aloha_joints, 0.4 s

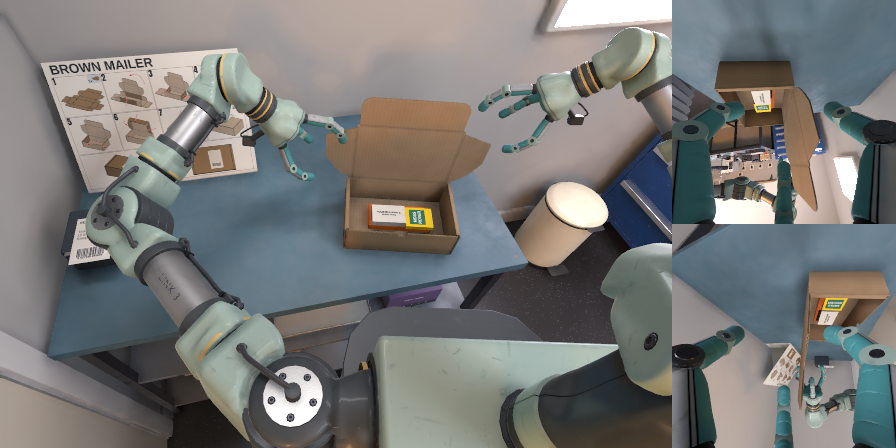R joints 90 37 -65 68 -102 100 37, 630 -166 1041, 16 63 -76, -85 48 22, 100, tips 0 -58 147, 50 29 147, -50 29 147. L joints 81 51 -62 86 -99 97 37, 565 218 995, 14 -64 -76, 87 44 -22, 100, tips 0 58 147, 50 -29 147, -50 -29 147. Torso joints 283. Base. Camera -24 192 1544, 59 -2 -81, 2 -100 4
[1.416, 0.886, -1.081, 1.499, -1.722, 1.685, 0.654, 0.70, 0.000, 0.058, 0.147, 0.050, -0.029, 0.147, -0.050, -0.029, 0.147, 1.569, 0.651, -1.141, 1.194, -1.779, 1.739, 0.637, 0.70, 0.000, -0.058, 0.147, 0.050, 0.029, 0.147, -0.050, 0.029, 0.147, 0.283, 0.000, 0.000, 0.000]

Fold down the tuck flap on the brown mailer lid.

[1.590, 0.693, -1.169, 1.070, -1.739, 1.839, 0.385, 0.71, 0.000, 0.058, 0.147, 0.050, -0.029, 0.147, -0.051, -0.029, 0.147, 1.570, 0.654, -1.140, 1.200, -1.779, 1.739, 0.641, 0.71, 0.000, -0.058, 0.147, 0.050, 0.029, 0.147, -0.051, 0.029, 0.146, 0.283, 0.000, 0.000, 0.000]
